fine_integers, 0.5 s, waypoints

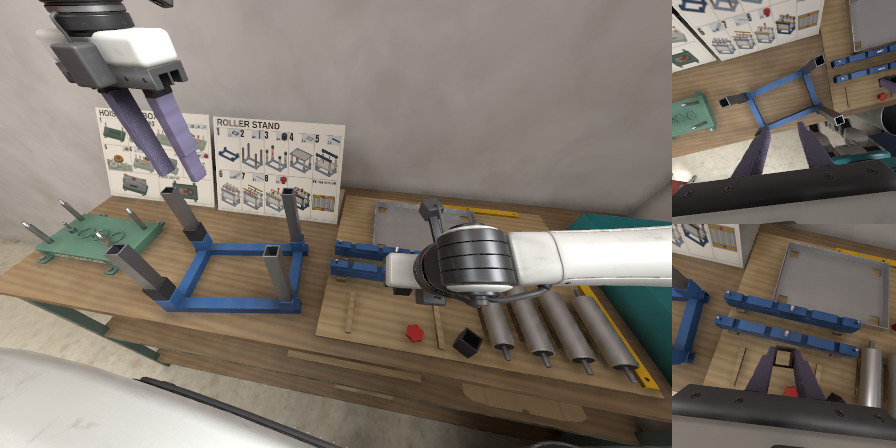R 423 -50 106, 42 10 -90, 19 -98 -2, 32. L 380 340 339, 0 0 -100, 0 -100 0, 50. Base. Head 15 45. Camera 148 22 527, 68 19 -71, 27 -96 0
42313,-4956,10637,-29869,-2826,-6756,3201,38021,34007,33860,31381,-8,30,5029,0,0,0,2696,7904

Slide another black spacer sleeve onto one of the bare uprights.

40572,1794,16741,-26382,-10139,-6019,80,38025,33999,33873,31384,-9,34,5029,-1,2,0,2691,7905
